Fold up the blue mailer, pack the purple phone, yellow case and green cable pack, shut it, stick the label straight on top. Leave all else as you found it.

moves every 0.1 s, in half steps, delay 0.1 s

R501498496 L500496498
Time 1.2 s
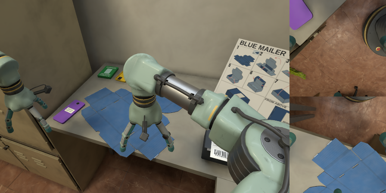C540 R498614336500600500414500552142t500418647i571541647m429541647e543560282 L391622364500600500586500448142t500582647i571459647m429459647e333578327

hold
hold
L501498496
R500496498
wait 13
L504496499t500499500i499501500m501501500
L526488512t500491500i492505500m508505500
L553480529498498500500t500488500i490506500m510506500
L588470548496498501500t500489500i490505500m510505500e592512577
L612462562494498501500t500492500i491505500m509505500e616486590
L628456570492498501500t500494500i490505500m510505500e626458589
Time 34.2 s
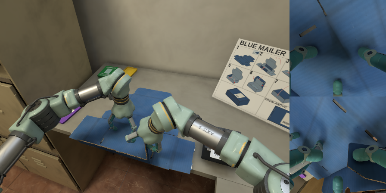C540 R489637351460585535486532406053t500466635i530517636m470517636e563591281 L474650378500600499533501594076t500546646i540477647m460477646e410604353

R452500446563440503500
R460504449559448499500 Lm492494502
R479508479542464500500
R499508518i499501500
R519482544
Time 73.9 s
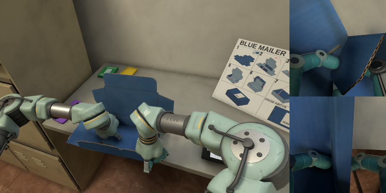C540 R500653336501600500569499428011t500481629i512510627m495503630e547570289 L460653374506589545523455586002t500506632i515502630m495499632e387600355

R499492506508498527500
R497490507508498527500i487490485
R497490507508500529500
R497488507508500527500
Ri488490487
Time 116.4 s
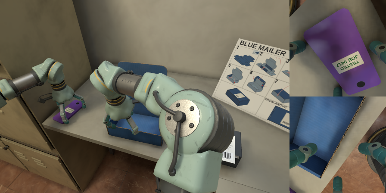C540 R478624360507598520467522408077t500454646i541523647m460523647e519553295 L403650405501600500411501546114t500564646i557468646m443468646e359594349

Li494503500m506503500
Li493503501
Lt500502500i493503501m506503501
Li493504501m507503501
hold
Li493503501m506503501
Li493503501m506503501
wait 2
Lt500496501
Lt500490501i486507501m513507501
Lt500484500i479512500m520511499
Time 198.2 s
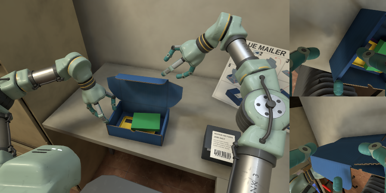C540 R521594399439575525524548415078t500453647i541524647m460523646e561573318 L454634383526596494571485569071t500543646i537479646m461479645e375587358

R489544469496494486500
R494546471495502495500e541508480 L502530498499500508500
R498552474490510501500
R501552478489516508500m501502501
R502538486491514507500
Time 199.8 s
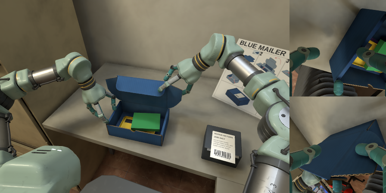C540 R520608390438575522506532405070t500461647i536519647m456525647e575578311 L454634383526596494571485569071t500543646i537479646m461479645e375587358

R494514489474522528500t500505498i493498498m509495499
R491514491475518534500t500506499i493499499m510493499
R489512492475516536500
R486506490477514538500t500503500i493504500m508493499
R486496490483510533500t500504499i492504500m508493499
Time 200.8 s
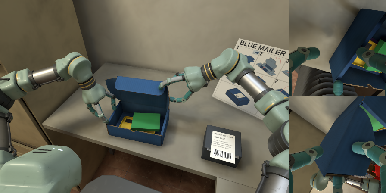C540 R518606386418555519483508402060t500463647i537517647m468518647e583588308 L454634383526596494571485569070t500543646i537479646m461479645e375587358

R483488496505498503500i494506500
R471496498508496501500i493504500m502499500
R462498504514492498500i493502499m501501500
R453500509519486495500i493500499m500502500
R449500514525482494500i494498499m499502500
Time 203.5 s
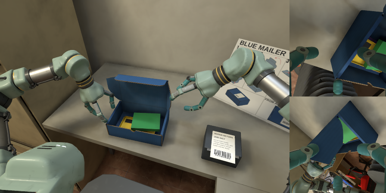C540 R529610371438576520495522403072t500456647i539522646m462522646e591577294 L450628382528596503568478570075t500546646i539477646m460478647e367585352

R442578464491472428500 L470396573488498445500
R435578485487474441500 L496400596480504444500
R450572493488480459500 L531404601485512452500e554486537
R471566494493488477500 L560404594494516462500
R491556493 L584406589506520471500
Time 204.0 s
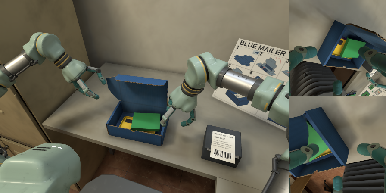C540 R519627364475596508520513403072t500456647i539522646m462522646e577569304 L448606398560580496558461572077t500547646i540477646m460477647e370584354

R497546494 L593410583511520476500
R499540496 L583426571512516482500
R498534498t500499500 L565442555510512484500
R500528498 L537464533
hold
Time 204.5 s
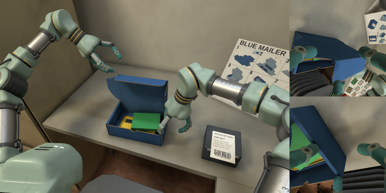C540 R519634364476597508522513403073t500456646i539522646m461522645e578572305 L465590413570571491560448561077t500547646i540477646m460477647e393577362

Rm501500503
Rt500503500i496498500m503499502 L502500502500500500500
Rt500507500i491495499m508496501
Rt500511499i487492498m513493499 L502498500
R500526498t500510499i491495498m512493499
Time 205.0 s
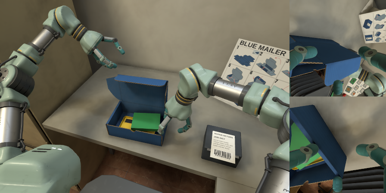C540 R519634364475596508522513403068t500456646i533519646m461522645e579572305 L466589414571570492559447561077t500547646i540477646m460477647e394577363

Rt500506499i499499500m509494500
Rt500503500i505503501m502498501 L508506497
Rt500502500i507504501m498500502 L523520493
Rt500502501m497501503 L530532487497502507500
Rt500501501i504502501 L526534482496508515500
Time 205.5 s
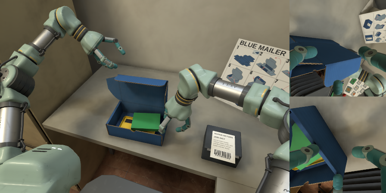C540 R519634364475596509522515404062t500457646i532519646m468519644e579573305 L468591414571570492559447561077t500547646i540477646m460477647e394578363

Ri503502501m496502503 L515532476499512520500
L506534473503514520500
Rt500501500 L498540472504510516500
Ri501501500 L495544477501502510500
Rm495503502 L491550483497492505500
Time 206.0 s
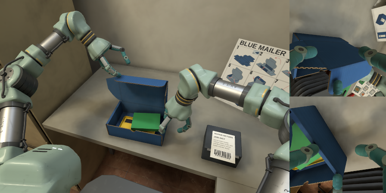C540 R519634364475596509522515404065t500457646i536521646m468518644e579572305 L470598409562577487569454556078t500547646i540477646m459477646e396578364

Rt500501501 L492550489490484501500m501498500
Ri501500500 L493542493488484500500
L496526499
L498512500496496499500m504498500
hold
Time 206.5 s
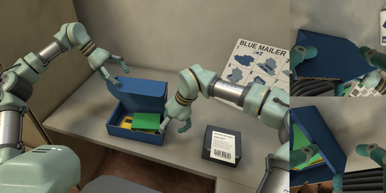C540 R519634364475596509522515404066t500457646i537521646m468518644e579573305 L468606407561578487565459564079t500547646i540477646m456478646e389583363

Lm505497500
Lm506497500
L500504502498498500500t500496500i496502500m503497500
L498508498490488499500t500495500m501498500
L495512495480478499500t500495500i496502500m501499500
L493514491472468500500t500495500i496502500
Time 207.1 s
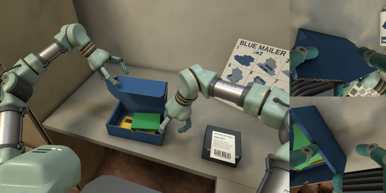C540 R519634364475596509522515404066t500457646i537521646m468518644e579573305 L468607406562577486563461567075t500543646i537478646m456476646e388585363

L492514489465466499500t500495500i496502500
L496514486461470494500t500496500i496502500
L500514486458476488500t500496499i493502499m509505500
L504514485457480482500t500497499
L508512483457484480500t500495499i492499499m510507499
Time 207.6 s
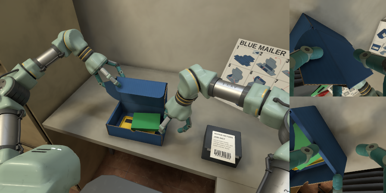C540 R519634364475596509522515404066t500457646i537521646m468519644e579572305 L467610404568570480546479586066t500536646i534487645m458474646e384590363

L512506474462490477500
L513500468468496476500t500496500i492497500m508507499
L512496472479500481500t500497500m507506500
L510494482488500488500t500505501i502495502m504504501
Li503493502
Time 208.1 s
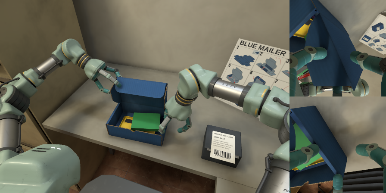C540 R519634364475596509522515404066t500457646i537521646m468519644e579572305 L468610399578554470540493592052t500531645i530488645m466480646e381597363

Li503492502m502502501
Li501493502
Li499494501m503502501
hold
R500514498t500508500i491495499m504498502
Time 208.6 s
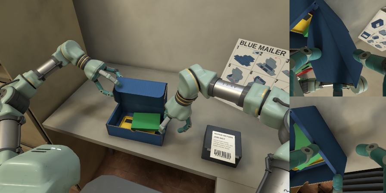C540 R519634364475596509522515404066t500457646i537521646m468519644e579572305 L468610399579553469540494592061t500537646i534479647m467481647e380597363

R500494498t500516497i481489495m513493498 Li498499500m503502500
R508470489503502493500t500524494i473485490m522487493 Li497500500
R521442467519506491500t500519495i483490493m518489494 Li497501499m503502499
R541412464533510501500t500487503i515509504m487507504 Li498502499
R556398482531510522500t500482505i522512508 Li498503500
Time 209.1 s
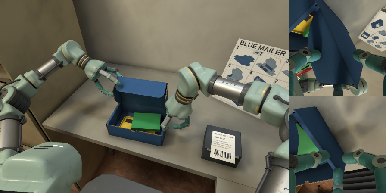C540 R521629362479597514521519404020t500478642i513507639m486508639e582567299 L468610399579553469540494592060t500537646i532478647m466482647e380597363

R547424501520506527500 Li498503500
R530458510 L504500497m504500499
Li497502499
Li497503499
Li497503499m505499499
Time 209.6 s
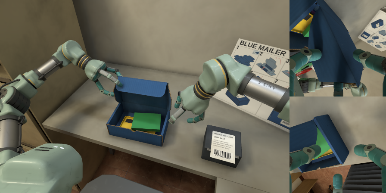C540 R527617362468591526515532406063t500460647i535519647m466520646e589569291 L469610399579553469539494592059t500537646i532480647m467483647e380597363

hold
L502496498
R502496498500500502500 Li498503499
R506490499503500506500 L503496495i498503500
R513476508504502516500 L505498493
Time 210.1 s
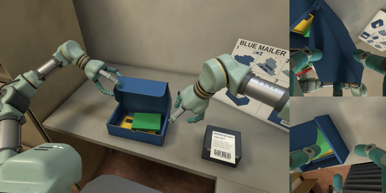C540 R527617362468591526514532406063t500460647i535519647m466520646e589569291 L468610399579553469539494592058t500537646i532482646m468481646e380597363

R527454532501504536500 Lm504500500
R534438556496506555500
R530442564491506562500 Lm503500500
R513456561484508557500 Li497500500
R496470553479510552500
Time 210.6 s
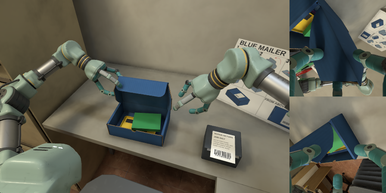C540 R532607371443578526501532405063t500460647i535519647m466520646e592578293 L469610398579553470539494592057t500537646i532483647m469481646e380597363

R485478551477510548500 Lm502500500
R481482547474510546500 Li498499500
R476486546474508542500 L502498498
R463498540479508535500
R450512534484506527500t500501500i498500500
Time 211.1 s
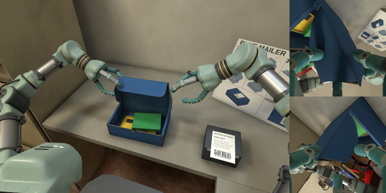C540 R528603381423561519488515402063t500460647i535519647m466520646e588584302 L469610398579553470539494592057t500537646i531483647m469481647e380597363

R444524520t500508498i490495497m509495498 Li499499499
R447526510t500501500i498499500m500500501 Lm502501499
R452528501t500509498i489493497m511493498 Li499498499
R461524496t500499501i503502501m498501501
R475516496t500498501 Li499499500m502502500
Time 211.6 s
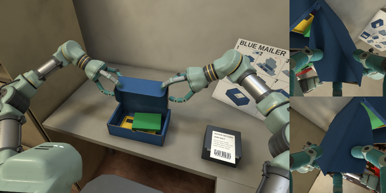C540 R517608385417553517484506401048t500467645i527515645m472516646e584591308 L469610399579553469539494592058t500537646i532482646m468481646e380597363

Ri507505502m496504501
Ri505503502m498502501
Li498500501
Ri501501501m499501500 Lm500502500
Rm501500500 Li499500501
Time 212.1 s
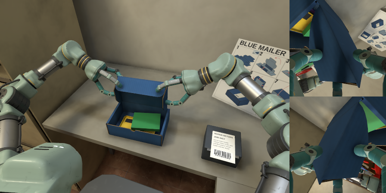C540 R515609385417553517484506401061t500463647i535520647m467519647e584591309 L469610399579553469539494592058t500537646i532481646m469481647e380597363

R495502482506496497500i499500500 L500504484508504499500
R489510465515492494500m501499500 L497510464518510497500
R484516448525490488500i498499500 L492518449528514498500
R483522440530490483500i497499500 L491524441536514499500
R483524440533490479500m502499500 L491528441541512502500
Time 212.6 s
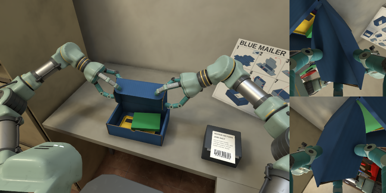C540 R513612380418555518489515402060t500463647i534519647m467519647e588592304 L468612393578555471544484588058t500537646i532481647m468483647e374599360

R482528444537490474500m501500500 L492532443545510503500m501500500
R483532450537492466500i498499500e521472465 L492534445550508509500t500498500
R483536452538494458500 L493536451555506514500i499500499m501499500
R483538456539498448500i497499499 L493538453560502523500t500497500
R484540458538502442500 L493542454561498529500i498501499
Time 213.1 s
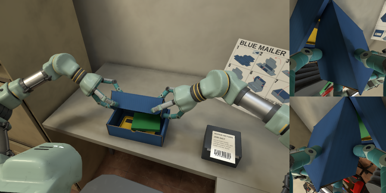C540 R510619370431566530501542409059t500462647i533519647m468519647e593585296 L465619383573567488551457575060t500539647i533481647m468481647e364599353

R486544460533510438500t500501500 L494544456562490533500i499501500
R488546461529520439500 L492548461558482534500t500496500
R491538469521520450500i500500499 L493540469543482530500i501500500
R495526479509516468500i501500500m500498499 L495526479524486523500
R498512488498508484500 L498512488506492515500t500495499m501502500
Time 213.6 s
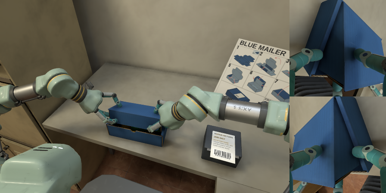C540 R508628363466580550514557419058t500462647i530518646m468520647e584567295 L463629376556579523557443559060t500539647i532482647m468481647e362595351

R499506494491504493500t500502499m501498499 L501506494496496511500
R499502494487502496500i502503501 L499502494491498509500t500494499
R499500494486500498500 L499500494490500512500t500494499
R499502490472500488500i502505501 L499502490482500529500
R496508486452500473500 L500508486473500552500
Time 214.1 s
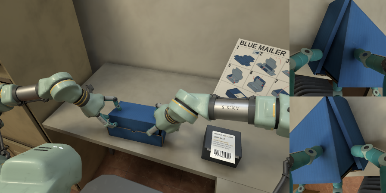C540 R508630362472585545515551415056t500463646i531515646m467519646e581564297 L463630375549584522560449562059t500538647i532481646m468481647e366592353

R492514487434500461500t500500501i502505501 L502512484464500570500t500494498e623416551
R489516492425500460500i500501500 L502516488460500575500m500500499
R489496494441498472500t500499500i500499500m500501500 L503496492468500557500t500496499m499500500
R493466493465498485500m500501501 L503468493481500533500
R497442494 L501444494t500499500m499499500
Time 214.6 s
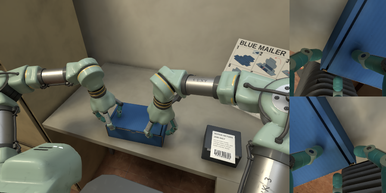C540 R507633359493600504523506403058t500463647i533519647m468518646e560558309 L462633373508600500573494568055t500533646i532481646m468482646e389577361

R499432494498500498500 L501432494t500503501
R499448496 L501446496t500504501
R502470498
Lt500502500
L502496500
